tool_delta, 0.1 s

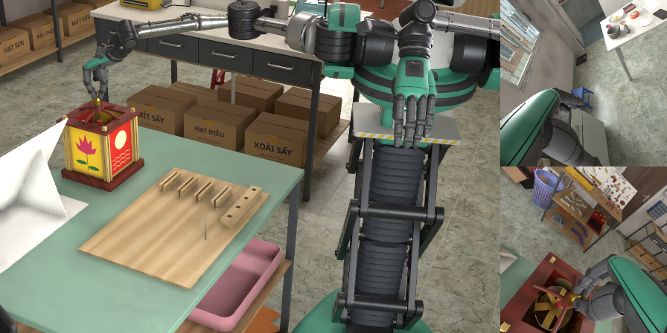R -416 792 1768, -2 100 0, -90 -1 43, 4, tips 16 37 125, 24 53 125, 7 58 125, -10 40 64, -22 39 57. L 312 573 1163, 0 100 0, 11 0 99, 96, tips 15 12 123, 21 -106 124, 4 -106 125, -13 -107 122, -28 -104 102. Base. Camera 1056, 2 50 87, 100 -3 0

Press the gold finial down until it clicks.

R500501498501500500496t500510497i499498499m500494498r500501499l500500500 L504500500500500500500 B500500500
